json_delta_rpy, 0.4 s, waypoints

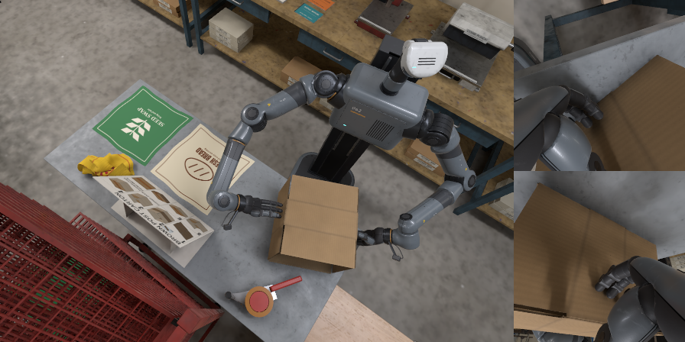R 566 -165 211, -22 96 16, -41 6 -91, 79, tips 17 -1 124, 28 93 125, 6 95 124, -17 95 121. L 471 133 92, 23 -97 4, -1 4 100, 77, tips 18 -1 124, 28 -95 124, 6 -95 125, -17 -95 121. Base. Camera 921 -151 1299, -40 -13 -91, -45 89 7

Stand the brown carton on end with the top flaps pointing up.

{"right": {"position": {"x": -1.1, "y": -2.7, "z": -20.7}, "rotation": {"roll": 0.2, "pitch": 0.1, "yaw": 0.0}, "grip": 0.83, "thumb": {"thumb_x": 0.1, "thumb_y": -0.2, "thumb_z": 0.0}, "index": {"index_x": 0.2, "index_y": 0.1, "index_z": -0.6}, "middle": {"middle_x": 0.0, "middle_y": -0.9, "middle_z": 0.3}, "ring": {"ring_x": -0.1, "ring_y": -0.2, "ring_z": 0.0}}, "left": {"position": {"x": 0.1, "y": -0.3, "z": -0.1}, "rotation": {"roll": 0.4, "pitch": 0.1, "yaw": -0.1}, "grip": 0.83, "thumb": {"thumb_x": -1.0, "thumb_y": 2.1, "thumb_z": 0.0}, "middle": {"middle_x": 0.0, "middle_y": -0.2, "middle_z": 0.0}, "ring": {"ring_x": -0.1, "ring_y": -0.8, "ring_z": 0.0}}}
